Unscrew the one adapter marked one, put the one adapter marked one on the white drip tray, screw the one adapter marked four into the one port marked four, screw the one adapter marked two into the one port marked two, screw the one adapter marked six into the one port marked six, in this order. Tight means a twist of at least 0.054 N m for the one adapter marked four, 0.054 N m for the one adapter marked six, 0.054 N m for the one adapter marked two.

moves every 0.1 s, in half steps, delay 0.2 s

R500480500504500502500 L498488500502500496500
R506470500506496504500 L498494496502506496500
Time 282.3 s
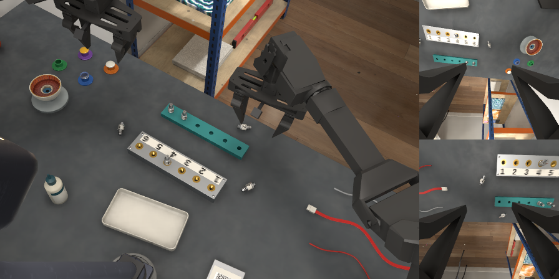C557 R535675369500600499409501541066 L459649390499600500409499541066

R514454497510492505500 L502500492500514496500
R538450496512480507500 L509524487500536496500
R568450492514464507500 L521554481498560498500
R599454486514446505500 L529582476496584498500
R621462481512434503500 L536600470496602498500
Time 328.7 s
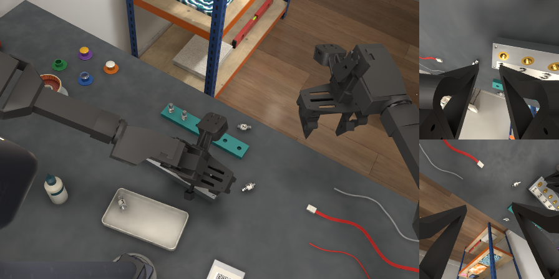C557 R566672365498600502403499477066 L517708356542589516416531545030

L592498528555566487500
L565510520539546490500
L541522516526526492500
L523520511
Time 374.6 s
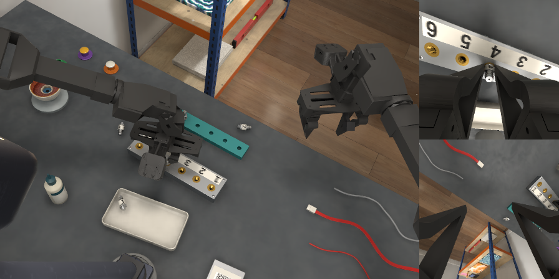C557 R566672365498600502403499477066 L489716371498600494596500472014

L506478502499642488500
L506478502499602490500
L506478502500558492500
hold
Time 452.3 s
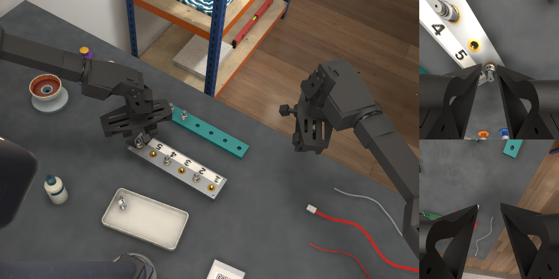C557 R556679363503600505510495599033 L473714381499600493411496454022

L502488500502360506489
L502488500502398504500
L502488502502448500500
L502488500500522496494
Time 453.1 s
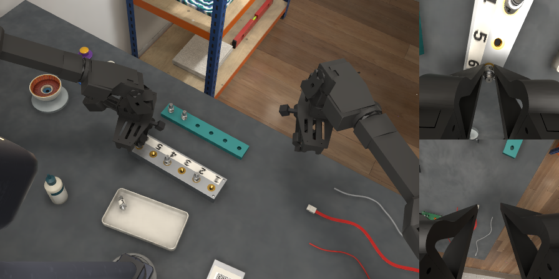C557 R556679363503600505510495599033 L473714381499600493471493405014

L504490504499648486500
L504490504501648486500
L504490506501648486500
L504490506501648484500
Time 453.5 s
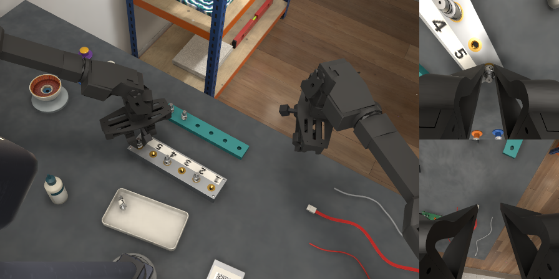C557 R556679363503600505510495599033 L472715381498600493410495457014

L506490506499650484500
L506490506499648484500
L508490506499648484500
L508490506499646484500
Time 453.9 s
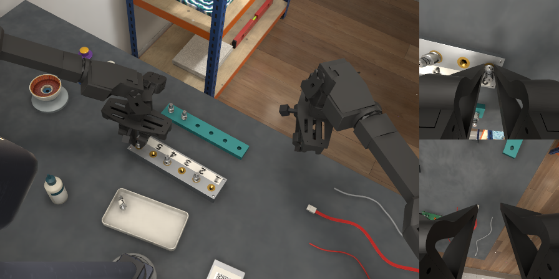C557 R556679363503600505510495599033 L472715381498600493407501538014

L510490503499648484500
L510490503499648484500
L510490501499648484500
L512490501499648484500
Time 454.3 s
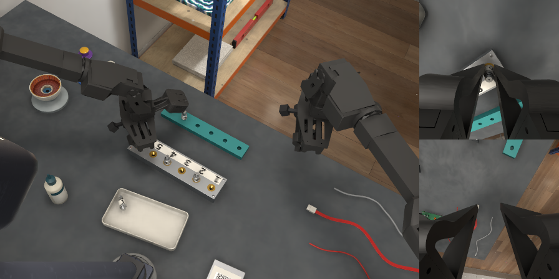C557 R556679363503600505510495599033 L472715381497600493465506594014

L512490499499648484500
L510490499499648484500
L510490499497648484500
L510490497497648484500
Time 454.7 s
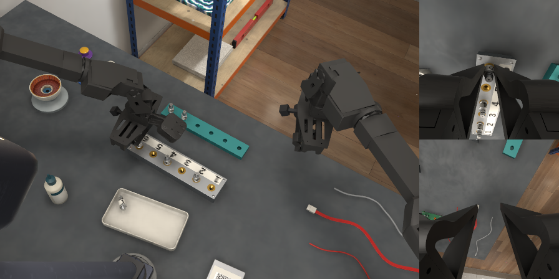C557 R556679363503600505510495599033 L472715381497600493546507588014

L510490497497648486500
L510490497497648486500
L510490497497648486500
L508490496499648486500
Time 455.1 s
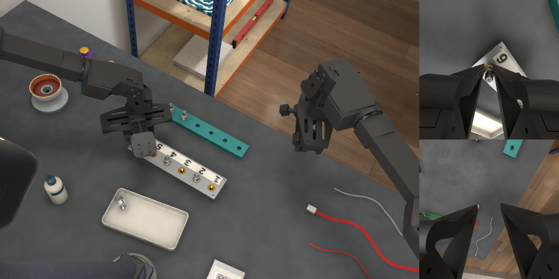C557 R556679363503600505510495599033 L472715382498600493597504525014

L508490496499648486500
L508490498499648488500
L506490498499642488500
L506490498499604490500
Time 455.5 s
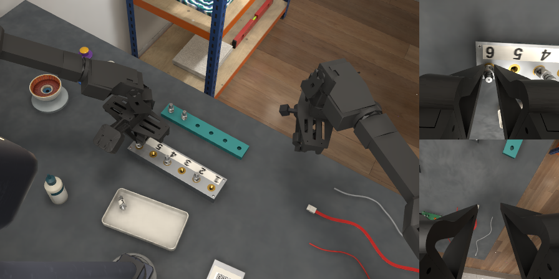C557 R556679363503600505510495599033 L472715382499600494584498446014

L504490498500558494500
hold
hold
L504490500500456500512
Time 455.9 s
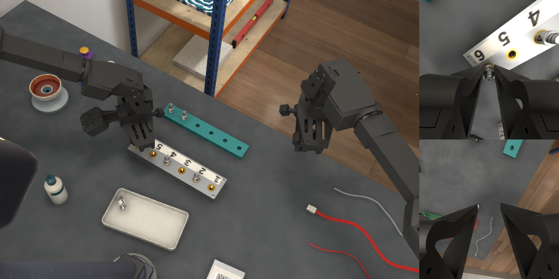C557 R556679363503600505510495599033 L473715381499600494545495411014

L504490500500410504500
L504490500500370506500
L504490500500358508500
L504490500500354508500
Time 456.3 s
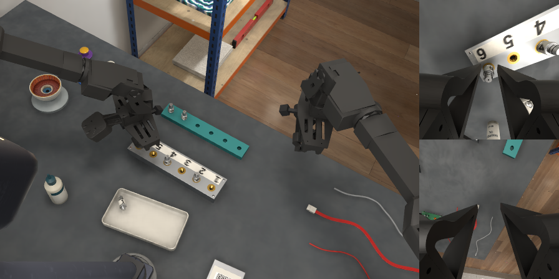C557 R556679363503600505510495599033 L473715381499600493566496425026

L504490502500352508500
L504490502502352508500
L504490502502352508500
L504490502502352508500
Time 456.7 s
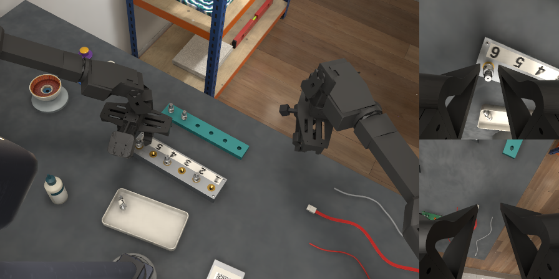C557 R556679363503600505510495599033 L472715381498600493600501497026

L504488502502352508500
L504490502500352506500
L504490500500352506500
L506490500502352506500
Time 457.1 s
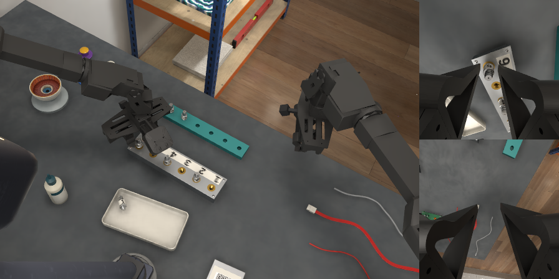C557 R556679363503600505510495599033 L472715381498600493569506572026

L504490502502352508500
L502490502502352508500
L502490502502352508500
L502490502502352506500
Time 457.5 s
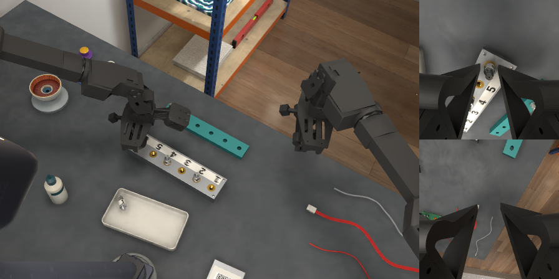C557 R556679363503600505510495599033 L472715381499600493493507600026

L502492502502352506500
L502492502502354506500
L502490502500352506496
L502490500500352506500
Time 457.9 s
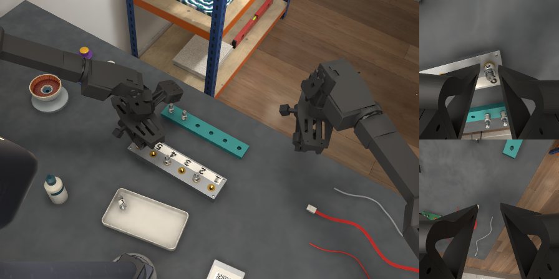C557 R556679363503600505510495599033 L472715381499600493422503562026

L504490500500352506500
L504488502502352508500
L504488502502352508500
L504488502502352508500
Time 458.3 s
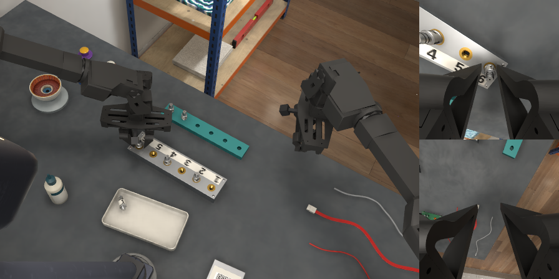C557 R556679363503600505510495599033 L472715381499600493401498484022

L504488502502354506500
L504488502502352506500
L504488502502360506489
L504488500502396504500
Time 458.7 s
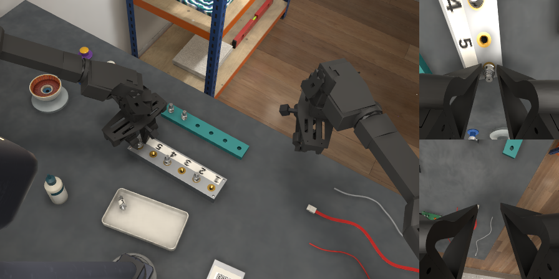C557 R556679363503600505510495599033 L472715381498600493445493417022

L506488500502448500500
L506488500502522494500
L508488500499582490500
L508488500499624488500
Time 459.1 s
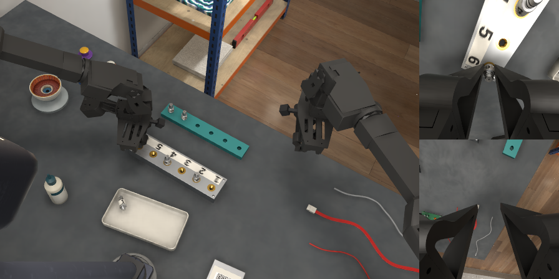C557 R556679363503600505510495599033 L472715381498600493495493400015

L508488500499642486490
L508488500499646486500
L508488500499648486500
L506488500499648486500
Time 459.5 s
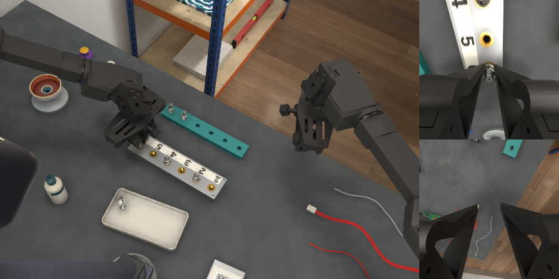C557 R556679363503600505510495599033 L472715381498600493436494424015

L506488500499648486500
L506488500499648486500
L506488500499648486500
L506488500499648486500
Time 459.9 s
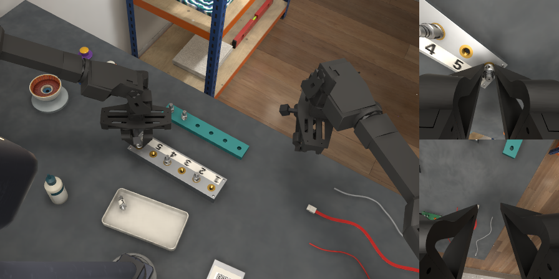C557 R556679363503600505510495599033 L472715381498600493400498497015

L506488500499648486500
L506488500499648486500
L506488500499648486500
L506488500499648486500
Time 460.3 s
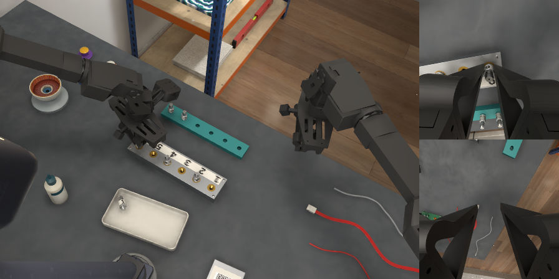C557 R556679363503600505510495599033 L472715381498600493430504572015

L506488500499648486500
L506488500499648486500
L508488500499648486500
L508488500499648488500
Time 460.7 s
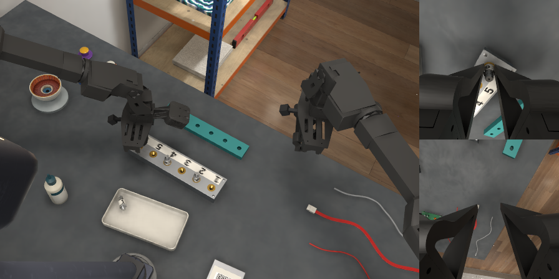C557 R556678363503600505510495599033 L472715381498600493496507600015

L506488500499648488500
L508488500499648488500
L508488500499648488500
L508488500499648488500
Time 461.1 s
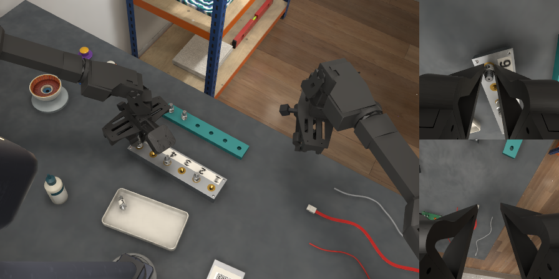C557 R556678363503600505510495599033 L472715381498600493578506562015

L508488500499648488500
L508488500499650486500
L508488500499650486500
L508488500499650486500
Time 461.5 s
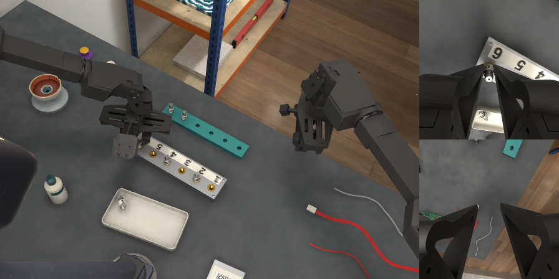C557 R556678363503600505510495599033 L472715381498600493599501485015

L508488500499642488500
L508488500499602490500
L508488500500558492500
hold
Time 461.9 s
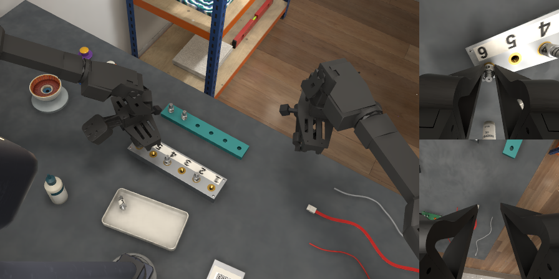C557 R556678363503600505510495599033 L472715381498600493564496423015

hold
L508488500502456500511
L508488500502408502500
L508488500502370506500
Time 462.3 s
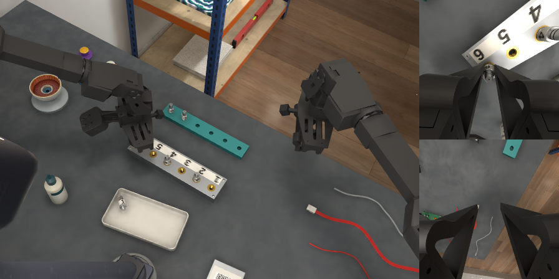C557 R556678363503600505510495599033 L472715381498600493543495410015

L506488500502358506500
L506488500502354506500
L506490500502354506500
L506488500502354506500
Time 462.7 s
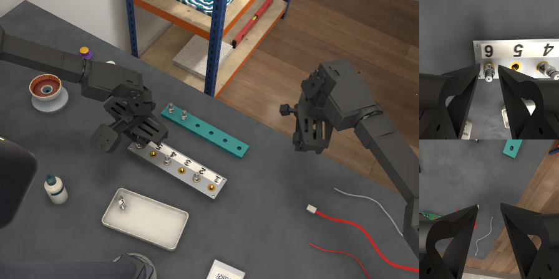C557 R556678363503600505510495599033 L472715381498600493591499458026

L506488500502352506500
L506488500500352506500
L506488500500352506500
L506488500500352506500
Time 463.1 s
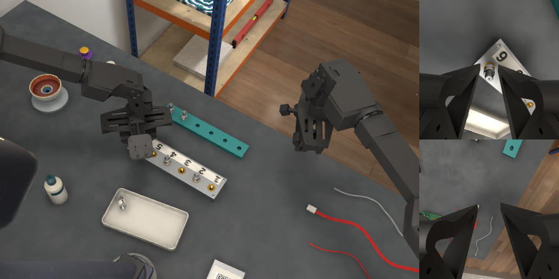C557 R556678363503600505510495599033 L472715381498600493596504528026

L506490502502352506500
L504490502502352506500
L504490502502352506500
L504490502502352506500
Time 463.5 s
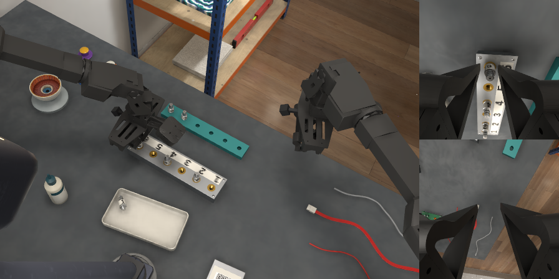C557 R556678363503600505510495599033 L472715381498600493534507594026

L502490502502352508500
L502490502500352508500
L502490502500352508500
L502488502502352506500
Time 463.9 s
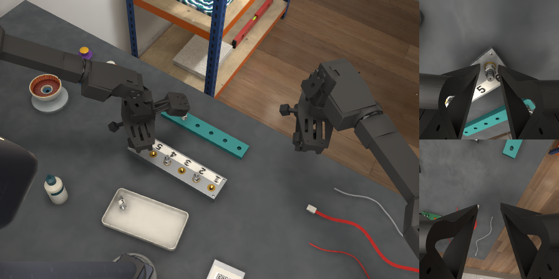C557 R556678363503600505510495599033 L472715381499600493453506588026

L504488502502352508496
L504488502502352508500
L504488502502352506500
L504488502502352506500
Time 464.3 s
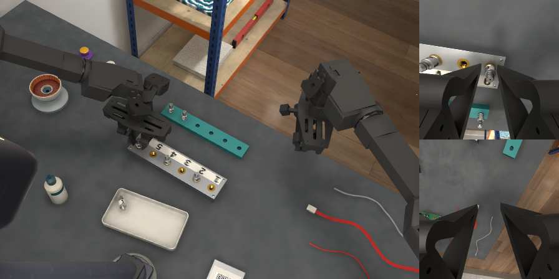C557 R556678363503600505510495599033 L472715381499600493403500525022

L504488502502352506500
L504488502502352506500
L504488502502352506500
L504488502502352506500
